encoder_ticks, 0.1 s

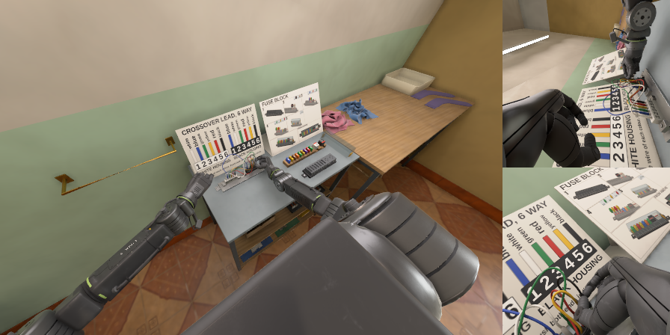R joints 7 33 -17 62 36 13 83, 583 -380 60, 79 56 -25, 58 -81 0, 0, tips 16 32 91, 16 45 93, 6 38 53, -9 36 47, -18 36 42. L joints 41 21 -76 95 -17 -21 27, 525 -107 173, 72 -29 -63, -9 86 -50, 6, tips 15 -26 90, 15 -53 92, 5 -37 62, -8 -34 56, -18 -33 49. Torso joints 834. Base. Head -34 50. Camera 117 -44 700, 53 -36 -77, -56 -83 0
2129,2425,1859,2756,2460,2199,2987,0,16,32,91,16,45,93,6,38,53,-9,36,47,-18,36,42,2519,2292,1186,3130,1852,1812,2357,6,15,-26,90,15,-53,92,5,-37,62,-8,-34,56,-18,-33,49,834,0,0,2048,1660,2617

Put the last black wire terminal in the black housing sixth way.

2138,2445,1826,2744,2457,2204,3006,0,16,43,85,19,33,85,6,37,53,-9,36,46,-18,35,43,2520,2292,1186,3129,1853,1811,2357,7,15,-26,91,15,-53,92,5,-37,62,-8,-34,56,-18,-34,49,834,0,0,2048,1662,2617
